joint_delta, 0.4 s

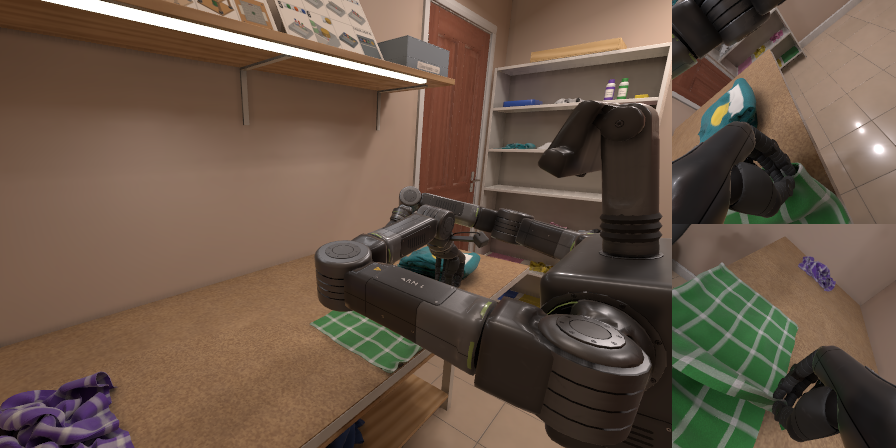R joints 98 36 -76 64 116 -82 -60, 599 -169 96, 0 3 -100, 3 100 3, 0, tips 16 43 122, 20 57 125, 4 56 124, -12 53 121, -27 55 109. L joints 102 7 -82 98 88 -61 8, 391 -166 95, 0 0 -100, -9 100 0, 0, tips 15 -44 121, 21 -57 125, 4 -54 123, -12 -53 122, -28 -54 109. Torso joints 182. Base. Camera 19 611 468, 70 -67 -24, -69 -72 0

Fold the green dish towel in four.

R554436473486491490566500t500510496i500493498m500499500r500500500l500501500 L508596542575539500483500t502492497i499509497m500500500r500500500l500500500 B500500500
